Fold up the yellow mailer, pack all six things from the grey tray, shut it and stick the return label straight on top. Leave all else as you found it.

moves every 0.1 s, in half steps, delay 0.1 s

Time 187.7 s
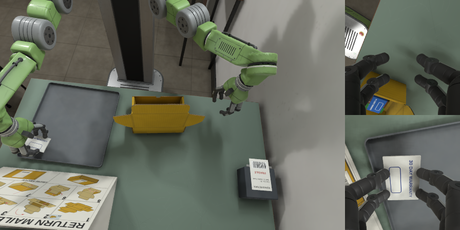C565 R394686304501600500524500597038t519474646i518528646m482528646r482471646e402631381 L570672342486599499545506411039t518528647i518472647m482472647r482528646e533626403

R585450554502490499500
R600470562502490499500
R608486567502490499500
R608492567503488501500
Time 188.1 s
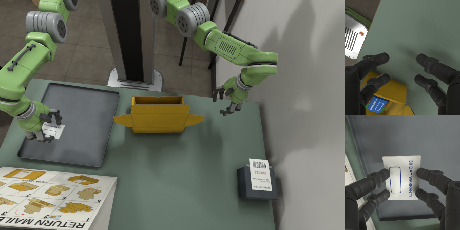C565 R414676316500600499517501598038t519474646i518528646m482528646r482471646e412633393 L570672342486599499545506411039t518528647i518472647m482472647r482528646e533625403

R611496567503488501500
R610496565502490499500
R608496567502490499500
R610496565503488498500
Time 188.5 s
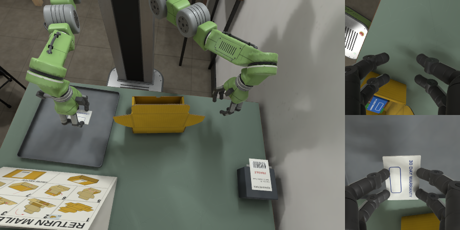C565 R434675328500600499510501599038t519474646i518528646m482528646r482471646e418634402 L570672342486599499545506411039t518528647i518472647m482472647r482528646e533625403

R614498558503488498500
R620498544502490499500
R623500525502492499500
R623502510502494499500
